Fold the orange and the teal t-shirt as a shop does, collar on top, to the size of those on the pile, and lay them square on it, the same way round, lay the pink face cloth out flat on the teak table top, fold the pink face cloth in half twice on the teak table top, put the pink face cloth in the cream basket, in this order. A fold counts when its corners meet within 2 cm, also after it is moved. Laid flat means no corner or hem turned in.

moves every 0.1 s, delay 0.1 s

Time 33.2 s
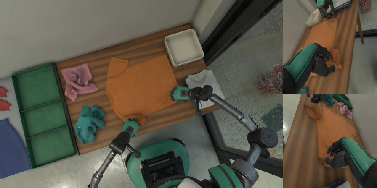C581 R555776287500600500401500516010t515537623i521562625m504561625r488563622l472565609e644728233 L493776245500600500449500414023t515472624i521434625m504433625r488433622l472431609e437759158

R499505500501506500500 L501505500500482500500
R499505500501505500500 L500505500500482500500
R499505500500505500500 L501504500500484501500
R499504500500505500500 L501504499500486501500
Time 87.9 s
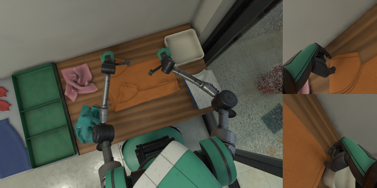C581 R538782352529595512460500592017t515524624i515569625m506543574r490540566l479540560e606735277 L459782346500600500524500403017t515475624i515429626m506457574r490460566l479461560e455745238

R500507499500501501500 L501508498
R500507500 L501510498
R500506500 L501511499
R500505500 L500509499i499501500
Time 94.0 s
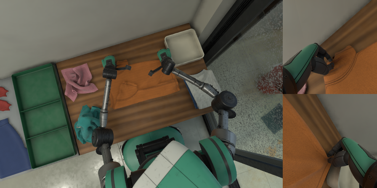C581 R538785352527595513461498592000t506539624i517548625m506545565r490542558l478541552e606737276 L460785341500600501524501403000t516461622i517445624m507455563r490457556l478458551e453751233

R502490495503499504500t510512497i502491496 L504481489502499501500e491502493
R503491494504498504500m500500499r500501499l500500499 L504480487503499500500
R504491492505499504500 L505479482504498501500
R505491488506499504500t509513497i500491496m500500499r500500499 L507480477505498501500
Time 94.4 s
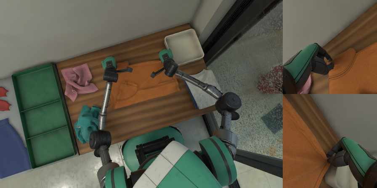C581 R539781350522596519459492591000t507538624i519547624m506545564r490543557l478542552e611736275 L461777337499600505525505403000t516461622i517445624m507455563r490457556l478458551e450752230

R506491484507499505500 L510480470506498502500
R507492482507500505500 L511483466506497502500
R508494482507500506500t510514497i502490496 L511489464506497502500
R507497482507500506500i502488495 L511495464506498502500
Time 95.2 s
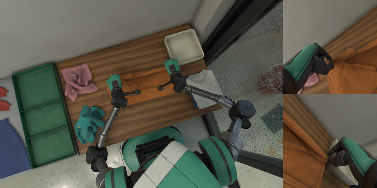C581 R544778338508593536463469588000t506540624i517549625m506545563r490543556l478541551e627736265 L469771312492597523530524408000t516461622i517445624m507455563r490457556l478458551e444764210

R505505489503501504500 L508513477503500501500
R504504491503501503500t510515496 L507512481503501501500
R502503494i502487495 L504508489
L501503495
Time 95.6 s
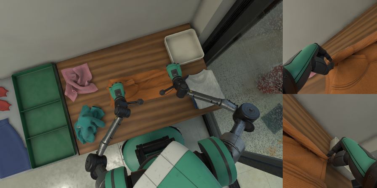C581 R546780334504591540466463587000t506540624i517549625m506545563r490543556l478541551e631736261 L472776303491596528529529409000t516461622i517445624m507455563r490457556l478458551e442767199

hold
hold
hold
hold
hold
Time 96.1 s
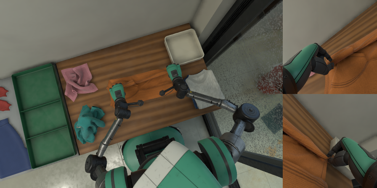C581 R546780333504591540466464587000t506539624i517549625m506545563r490543556l478541551e632736260 L472776303491596528529529409000t516461622i517445624m507455563r490457556l478458551e442768197

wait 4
R501501498502499501500 L500503498502499501500e497500496
R501503497503499502500 L501508496504499501500
R502506496504499503500 L502512494505500502500
R502506495505499504500 L502513494506500502500
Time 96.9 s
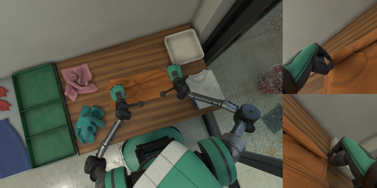C581 R546781333502590543466461585000t506539624i517549625m506545563r490543556l478541551e632736260 L472778302490595531529532410000t516461622i517445624m507455563r490457556l478458551e441768196

R502506495505499504500 L502512494506500502500
R501505496504499503500 L502510495505500502500
R501503498 L501506497503500501500
hold
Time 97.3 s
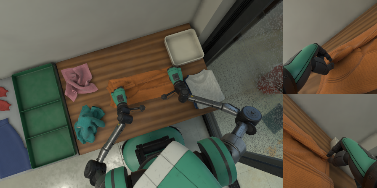C581 R546783331497588548467454582000t506539624i517549625m506545563r490543556l478541551e634737257 L473782300487592538528540413000t516461622i517445624m507455563r490457556l478458551e441769189

hold
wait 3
R501499499 L500499498
R501499498t510509497i501494497m500500502r500499502l501500501 L501498497t500498500i500502500m500500502r500501502l500501501
R501498497t509497499i499507500m500499507r500497504l501499503 L501498497t499506501i499494501m500501504r500501503l500501503
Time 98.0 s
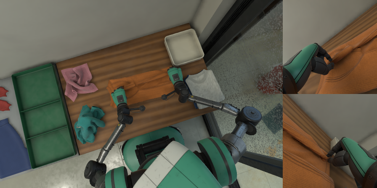C581 R546783331497588548467454582000t506539624i517549625m506545563r490543556l478541551e635737256 L472783300488592538528540413000t516461622i517445624m507455563r490457556l478458551e441769189

R501498497t509490500i498516501m500499508r500498508l501498507 L501498497t499511502i498490502m500501509r500502508l501503506
R501498497t509490500i497519500m500500506r500499507 L501498497t500511502i499490501m500501506r500502507l501502507
R501498497t505491501i498514500m500500505 L501498497t500507501
R501498497t501496500i499505500m500500502r500500502l500500502 L501498497m499500502r500501503
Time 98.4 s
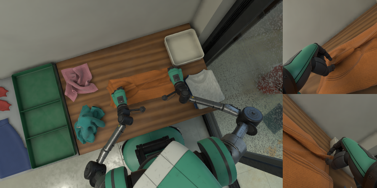C581 R547783330497588548467454582006t514531624i516561625m506544571r490540564l479539557e635736256 L473782299488592538528540413009t515470624i515436625m507457570r490459563l479461557e441769188

R501499497t500499500m500500502 L501498497
Ri500499500r500500501l500500501 Lm500500502
R500499499i500499500 Lm500500502
hold
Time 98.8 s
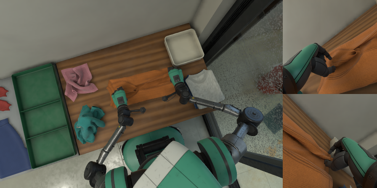C581 R547782329497588548467454582012t515528624i515566625m506544574r490540566l478539559e636736256 L473781298487592538528540413012t515473624i515434625m506457572r490460566l479461559e441769187

hold
hold
R500500500496501499500 L500500500497500499500
R500499501492502497500 L501500501493500498500
R500498502488502496500 L501499501490500497500
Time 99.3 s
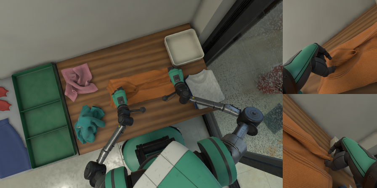C581 R547782329499589545467457584012t515528624i515566625m506544574r490540566l478539559e636736256 L473782298488593536528538412013t515473624i515434625m506457574r490460566l479461559e441769188

R500498502486502495500 L501499501488500496500
R500499501483502495500 L501499501486500496500
R500499501482503494500 L501499500485500495500
R501498500481503494500 L502500498485500495500
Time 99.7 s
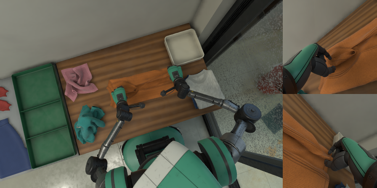C581 R547782329506596526467477592012t515528624i515566625m506544574r490540566l478539559e633735260 L474782298493598519530520407013t515473624i515434625m506457574r490460566l479461559e443769194

R501498498481503494500e486495516 L503500495485500495500
R502498494481503494500 L505499489485501496500
R503499490482503494500 L506499483486501496500e501497510
R504499488482503495500 L507499481487500496500
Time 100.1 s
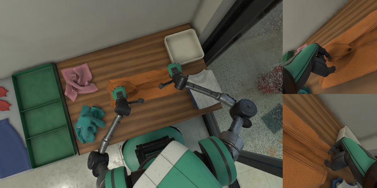C581 R548782327515599500471505595012t515528624i515566625m506544574r490540566l478539559e627733266 L476782294500600499530499405013t515473624i515434625m506457574r490460566l479461559e445768202

R504498489483502495500 L506498482488500496500
R504495491488498499500 L505496485491504497500
R503490493495495503500 L503492489495508499500
R503484493499493506500 L502485491498511500500
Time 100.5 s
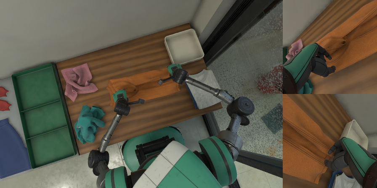C581 R550781322519596481471524593012t515528624i515566625m506544574r490540566l478539559e624733269 L478781286505599484526484405013t515473624i515434625m506457574r490460566l479461559e446768204

R502479494501493506500 L502479492499511500500
R501475496501493507500 L501475494500511500500
R501475497501493506500 L500474496500509500500
R501477498501494505500 L499476498500508500500
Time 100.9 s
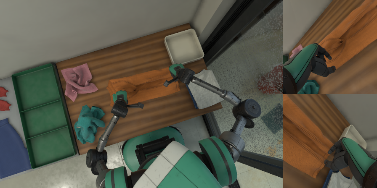C581 R551772320512598483460520589012t515528624i515566625m506544574r490540566l478539559e629729266 L479772284502599483512483402013t515473624i515434625m506457574r490460566l479461559e443766205

R501480498500496504500 L499480499500506500500
R501488499500498503500 L499488499500504500500
R500495500
L500499500
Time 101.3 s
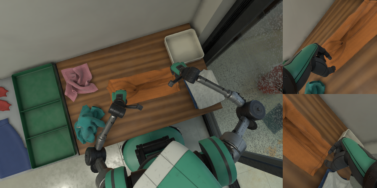C581 R551766319508599485454517587012t515528624i515566625m506544574r490540566l478539559e632727264 L478766283501599483505483402013t515473624i515434625m506457574r490460566l479461559e442763209

hold
hold
B502496500
B506485501
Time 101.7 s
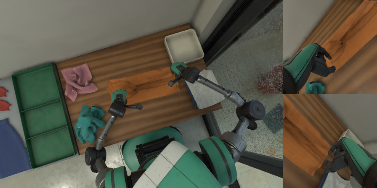C581 R551766319508598485454517587012t515528624i515566625m506544574r490540566l478539559e632727264 L478766283501599483505483402013t515473624i515434625m506457574r490460566l479461559e442763209

B512473502
B515466502
B513471501
B507484501
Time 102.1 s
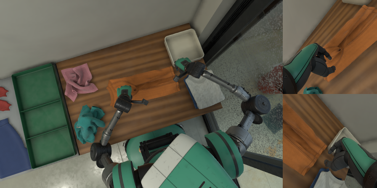C581 R559766327508598485454517587012t515528624i515566625m506544574r490540566l478539559e639727271 L487766291501599483505483402013t515473624i515434625m506457574r490460566l479461559e449763215

R497497496
hold
hold
hold
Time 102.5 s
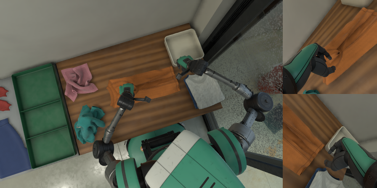C581 R560765328508599485454517587012t515528624i515566625m506544574r490540566l478539559e642727274 L487766291501599483505483402013t515473624i515434625m506457574r490460566l479461559e453763218

hold
hold
hold
hold
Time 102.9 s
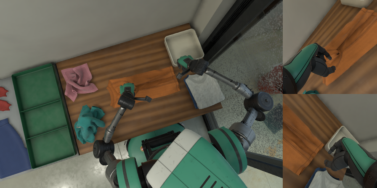C581 R561766329508598484454517587012t515528624i515566625m506544574r490540566l478539559e642727274 L489766292501599483505483402013t515473624i515434625m506457574r490460566l479461559e453763218

hold
hold
R496498495500497501500t500499500i500501500 L496499503501503500500t500501500i500499500
R491496490501495501500 L491498505501506500500
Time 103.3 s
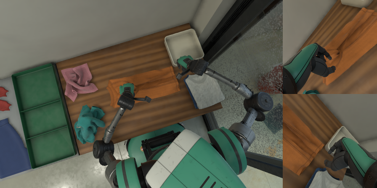C581 R560766328508598485454517587012t515528624i515566625m506544574r490540566l478539559e642727274 L488766292501599483505483402013t515473624i515434625m506457574r490460566l479461559e452763218

R488495486501493501500i500501500 L487497507501508499500
R487496485501492501500 L486497508501509499500
R485496483501490502500 L485498510502510499500
R483496482501489502500 L484498510503511499500
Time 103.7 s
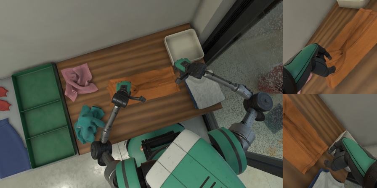C581 R556764323508599487445515582014t515527624i515567625m506544574r490540566l478539559e642727274 L483765295500599484493484401014t515474624i516433625m506457574r490460566l479461559e450762217

R481495481501489502500 L483497510503512499500
R479495480501489502500 L482497511502513499500
R478496479501488502500 L482498512502514499500
R476496479502487502500 L481499512503514499500
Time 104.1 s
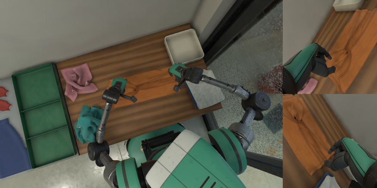C581 R548762315507599490432512573014t515527624i515567625m506544574r490540566l478539559e641728275 L476764300499599487476488404014t515474624i516433625m506457574r490460566l479461559e447760217

R474497478502486503500 L481498511503515499500
R473497478502485503500 L482498511503516499500
R471498478501485503500 L482498511503517498500
R469498478501484503500 L483499511504517498500
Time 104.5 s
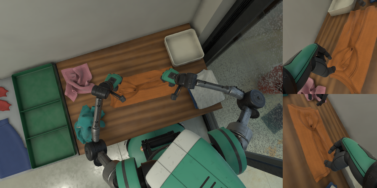C581 R537761307506600494419508558014t515527624i515567625m506544574r490540566l478539559e636731277 L469763305498600491456491411014t515474624i516433625m506457574r490460566l479461559e444757218

R467498478502484503500 L484499511504517499500
R466499480502484503500e477506511 L486499510503518499500
R464499481502484503500 L488499508503518499500
R463499483502483503500 L490500508503518498500
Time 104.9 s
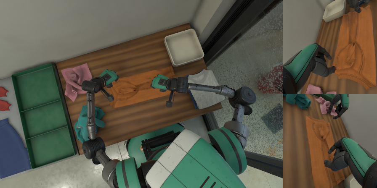C581 R524761298503600498408504539014t515527624i515567625m506544574r490540566l478539559e628734282 L463763309499600496435496424014t515474624i516433625m506457574r490460566l479461559e442754220

R461500483501483503500 L492500507503517499500
R458500485501484502500 L494501506502515499500
R454502485500485501500 L495502505501513500500
R449503485500485501500 L496505505501511500500
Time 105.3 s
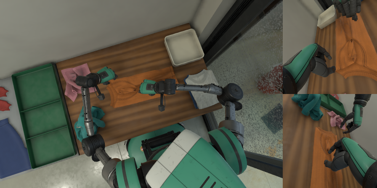C581 R507761292501600500401501517014t515527624i515567625m506544574r490540566l478539559e614737286 L460764312500600500419500441014t515474624i516433625m506457574r490460566l479461559e442750224

R446505485500485501500 L496506505501510500500
R446507485500486501500 L497508505500509500500
R448508486500486501500 L497509504500509500500
R452509486500487501500 L498511503500509500500
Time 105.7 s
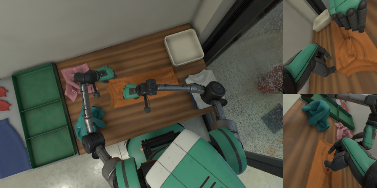C581 R486763286501600500400501496014t515527624i515567625m506544574r490540566l478539559e593738289 L459766314500600500412500453014t515474624i516433625m506457574r490460566l479461559e443748228

R458509488501487501500 L498511503500508500500
R465510490500487501500 L499511502500508500500
R474510493500488501500 L499511501500508500500
R482510495500489501500 L500510501500507501500
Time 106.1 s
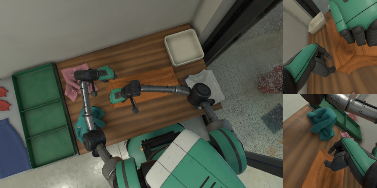C581 R470767282500600500403500478014t515527624i515567625m506544574r490540566l478539559e576738286 L458771315501600500407500464014t515474624i516433625m506457574r490460566l479461559e444747231

R489511497 L500509501500505501500
R494512498500497500500e494500498 L500510500
R496514499 L500510499
R497514499 L500510499
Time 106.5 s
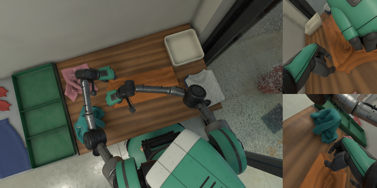C581 R465772281500600500405500469014t515527624i515567625m506544574r490540566l478539559e570738284 L458775315500600500405500470014t515474624i516433625m506457574r490460566l479461559e445746232

R498515498 L500509500
R499514499 L500509500
R499513499 L501509500
R499511500 L501507500
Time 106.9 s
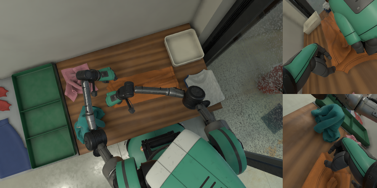C581 R464778280500600500405500470014t515527624i515567625m506544574r490540566l478539559e569740283 L458779315500600500405500469014t515474624i516433625m506457574r490460566l479461559e445748231

L500504500
R500502500
hold
hold
R501502500 L500502500
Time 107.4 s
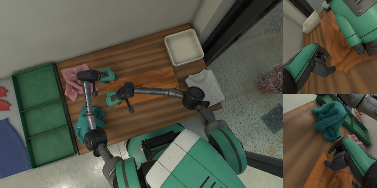C581 R464780280500600500405500470014t515527624i515567625m506544574r490540566l478539559e569741283 L458781315500600500405500470014t515474624i516433625m506457574r490460566l479461559e445748231

R501505499 L500505500
R501508499 L501508500
R500509499 L501509500
R500509500 L500510499
